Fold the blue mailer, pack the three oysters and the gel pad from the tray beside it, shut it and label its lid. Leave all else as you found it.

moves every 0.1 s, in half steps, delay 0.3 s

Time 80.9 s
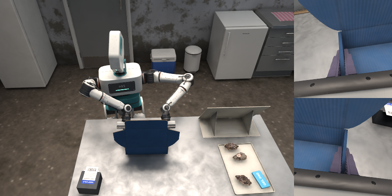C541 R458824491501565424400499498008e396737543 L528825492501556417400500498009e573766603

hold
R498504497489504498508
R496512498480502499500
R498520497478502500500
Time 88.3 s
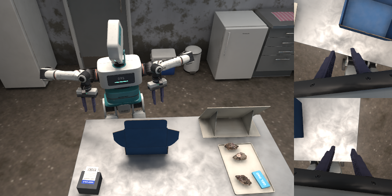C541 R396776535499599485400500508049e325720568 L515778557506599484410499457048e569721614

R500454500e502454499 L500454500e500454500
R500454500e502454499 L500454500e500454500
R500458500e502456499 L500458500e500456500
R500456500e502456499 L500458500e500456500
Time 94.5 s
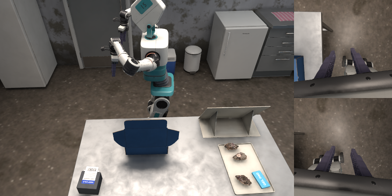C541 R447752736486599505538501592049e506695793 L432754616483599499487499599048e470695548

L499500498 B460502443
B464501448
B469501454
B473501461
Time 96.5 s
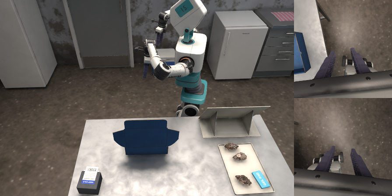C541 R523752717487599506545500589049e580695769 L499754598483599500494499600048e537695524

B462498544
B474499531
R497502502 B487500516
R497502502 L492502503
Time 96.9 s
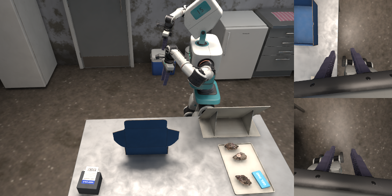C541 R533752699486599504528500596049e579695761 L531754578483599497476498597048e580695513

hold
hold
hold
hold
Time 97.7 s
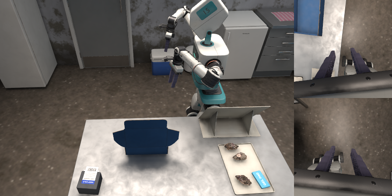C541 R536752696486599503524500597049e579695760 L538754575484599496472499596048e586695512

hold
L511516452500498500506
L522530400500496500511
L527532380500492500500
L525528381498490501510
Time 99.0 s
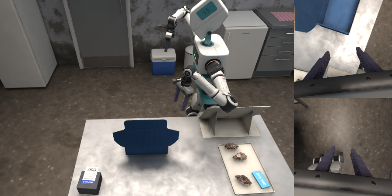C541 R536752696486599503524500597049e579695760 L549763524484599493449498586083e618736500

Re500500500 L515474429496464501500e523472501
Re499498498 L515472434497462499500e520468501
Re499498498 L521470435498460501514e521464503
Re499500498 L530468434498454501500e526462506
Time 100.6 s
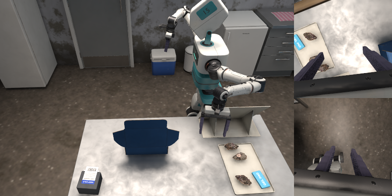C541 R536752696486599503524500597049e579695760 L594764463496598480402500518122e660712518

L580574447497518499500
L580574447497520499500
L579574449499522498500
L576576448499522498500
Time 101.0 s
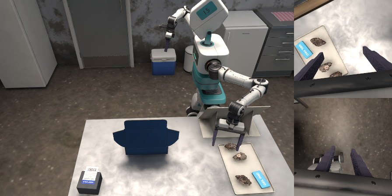C541 R536752696486599503524500597049e579695760 L612780451493598481404499529122e666719521

L573576448497522499500
L573576448497524499500
L571574451499522498500
L543548468499514498500
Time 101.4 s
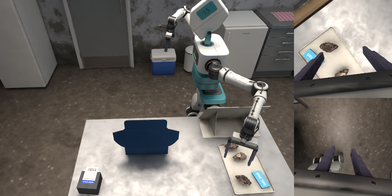C541 R536752696486599503524500597049e579695760 L630797440490598482410499545122e666728521

L514516488
hold
hold
L499498498
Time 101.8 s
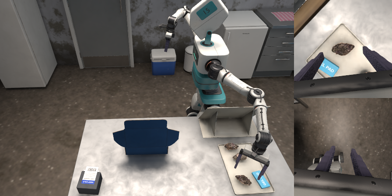C541 R536752696486599503524500597049e579695760 L642810432488598483417499556122e661734517

hold
L499498498
L498498497
hold
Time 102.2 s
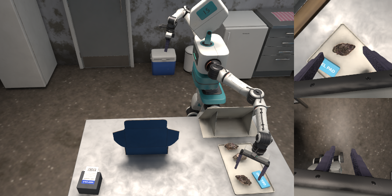C541 R536752696486599503524500597049e579695760 L642809432489598483417500556122e662734517

hold
hold
L495536496500498500500
L490570492500496500500
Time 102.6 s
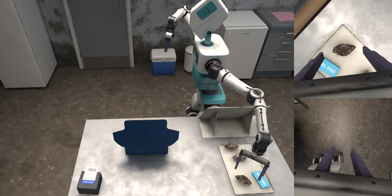C541 R536752696486599503524500597049e579695760 L641809432489598483417500556122e661734517

L490576492500496500500
L495566496
L497554499500498500500
L499546498
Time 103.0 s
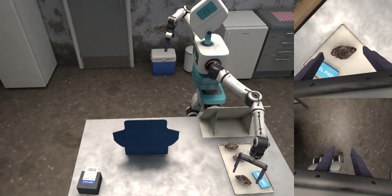C541 R536752696486599503524500597049e579695760 L640821430489598483416500554122e658740515

L500528500
hold
hold
L500498500500500500496
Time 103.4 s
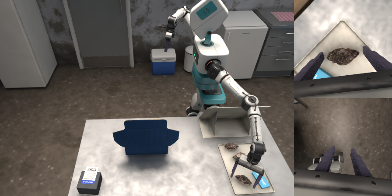C541 R536752696486599503524500597049e579695760 L639831430489598483415500553122e655745514

hold
hold
hold
hold
L500500500500500500496
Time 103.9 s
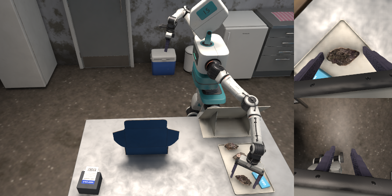C541 R536752696486599503524500597049e579695760 L640830430489598483415500553122e655745514

hold
L500500500500500500496
hold
L500500500500500500496
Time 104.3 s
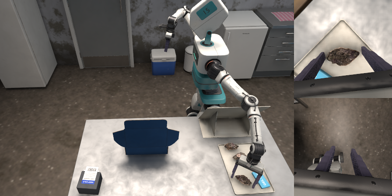C541 R536752696486599503524500597049e579695760 L640830430489598483415500553110e655745514

hold
L500500500500500500496
hold
L500500500500500500496
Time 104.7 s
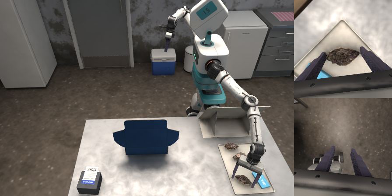C541 R536752696486599503524500597049e579695760 L640830430489598483415500553106e655745514

hold
L500500500500500500496
hold
L500500500500500500496
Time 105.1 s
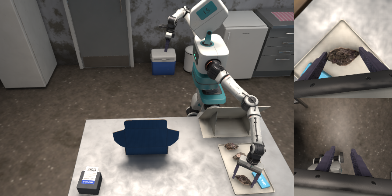C541 R536752696486599503524500597049e579695760 L640830430489598483415500553098e655745514

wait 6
L501502502
hold
hold
hold
L498462504
L487428509e528452510
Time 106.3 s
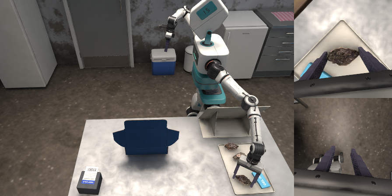C541 R536752696486599503524500597049e579695760 L640830430489598482415500553095e655745514

L457430529
L427456550500498500500
L411472561
L404476565501498502500
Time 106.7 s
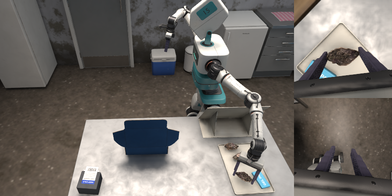C541 R536752696486599503524500597049e579695760 L633818435490598482415501553095e660737516

L402474569501498502500
L404474573501498502500
L405476574501496502500
L407476576501496502500e488490489
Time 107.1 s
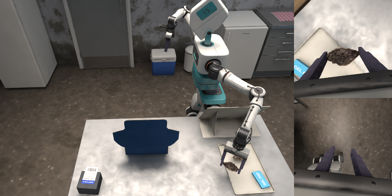C541 R536752696486599503524500597049e579695760 L615813447490598481414501551095e664731519

L407474576501496502500e483498485
L407474576501494502500
L409476576501492502500
L409478576503492501500
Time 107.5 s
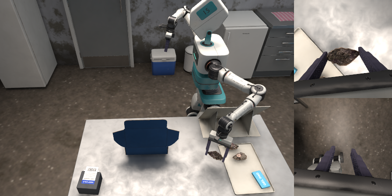C541 R536752696486599503524500597049e579694760 L592807466490598481412501548095e663727518

L409480576503492501500
L408480578501492502500e435510462
L407482576500490500500
L404486573500486500500
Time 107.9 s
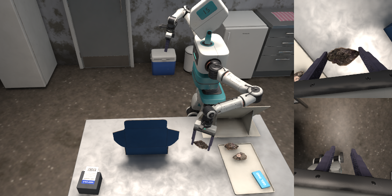C541 R536752696486599503524500597049e579694760 L575803480491598481410500543095e653725511

L402492569501484502500
L401494568501484502500
L399498564501484502500
L395502559501482502500
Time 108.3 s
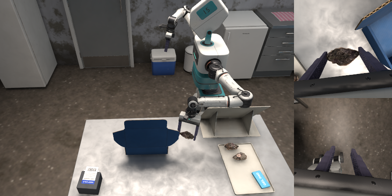C541 R536752696486599503524500597049e579694760 L551800498493598480406500533095e633727502

L392506555501480502500
L392512552500478500500
L391516546500478500500
L389518540499478503500
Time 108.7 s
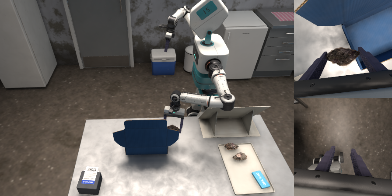C541 R536752696486599503524500597049e579694760 L528801511497598480402501519095e605729500

L394524533499478503500e394512543
L407532527499480503500e406508547
L436554517499488503500
L468580507499496503500
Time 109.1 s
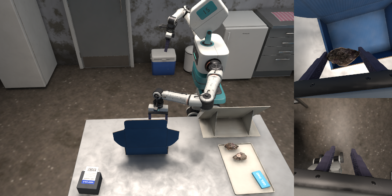C541 R536752696486599503524500597049e579695760 L508805518501598480400501503095e578732508

L490588500
L499580498
L502562499
L500544500500500500514
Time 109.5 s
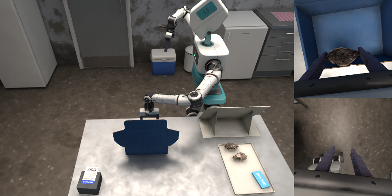C541 R536752696486599503524500597049e579695760 L498820521501598479400500497095e568737514

L500522500
hold
hold
L500500500
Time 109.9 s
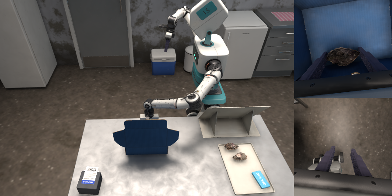C541 R536752696486599503524500597049e579695760 L498830521501598479400500497106e567741516

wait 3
L500456500
L502414499e510460486
L506396498
L517402500500498500497
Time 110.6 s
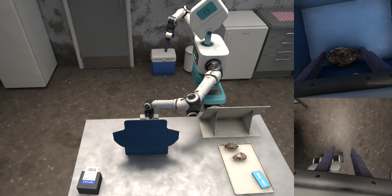C541 R536752696486599503524500597049e579695760 L498827521501598479400500497109e567740515

L551430497497486499500
L586458492496472498500
L608476484496466498500
L616484479496464498493
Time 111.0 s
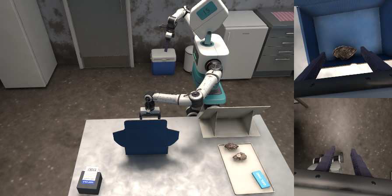C541 R536752696486599503524500597049e579695760 L501808521500598479400499496109e574732510

L619494472495462496500
L620500466497462495497
L619504462498462497500
L618508460498462497500
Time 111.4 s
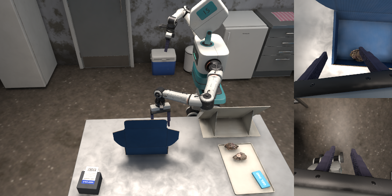C541 R536752696486599503524500597049e579695760 L525803517506597476404499471099e592731502

L614510458497464495500
L613512457497464495495
L612512455497464495500e597492507
L611514453497464495497e594494513
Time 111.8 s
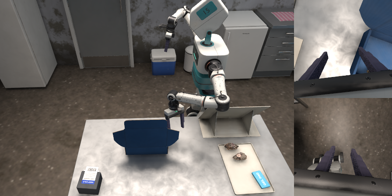C541 R536752696486599503524500597049e579695760 L551804509514596477416499445096e614729500

L609514454498466497500e592490522
L610514452498466497497e589486527
L610516452497466495500e581488530
L608514453497466495500
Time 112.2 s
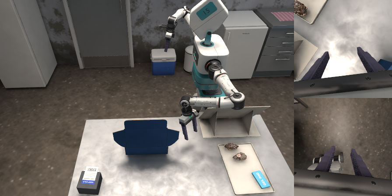C541 R536752696486599503524500597049e579695760 L575807499523595480434500425088e635726503

L608514453498464494500
L611510453499464496500
L610508456498466497500e558492538
L612504458497466495500e548498535
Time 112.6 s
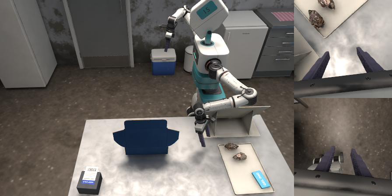C541 R536752696486599503524500597049e579694760 L602810487531594486459500409085e651723510

L611500460498466494500
L612496462498466494500
L614490468498466494500
L607484475499468496500e528496527
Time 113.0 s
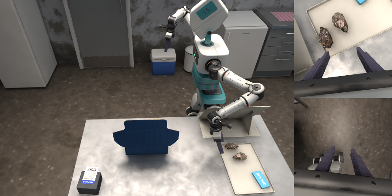C541 R536752696486599503524500597049e579695760 L624811479536593493481500402085e662721518

L566488486501480497500
hold
hold
hold
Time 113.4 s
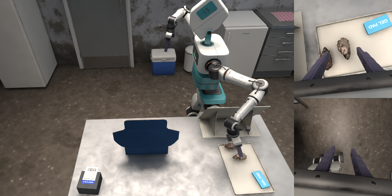C541 R536752696486599503524500597049e579695760 L647809473540592503506500400085e668720523

hold
hold
L504536499499492498500
L509570499500484500500
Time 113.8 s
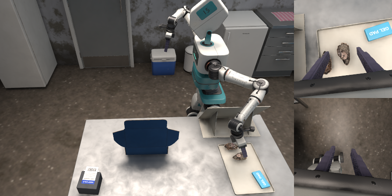C541 R536752696486599503524500597049e579695760 L648809473540592503507500400085e668720523

L508576497500484500500
L504564499500490500500
L501554502
L500546500
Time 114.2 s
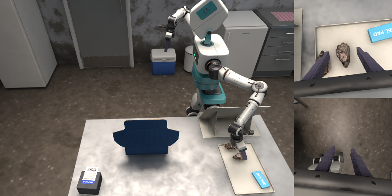C541 R536752696486599503524500597049e579695760 L649822473540591507516500401085e665725520

L500528500
L500508500
hold
L500498500500500500496
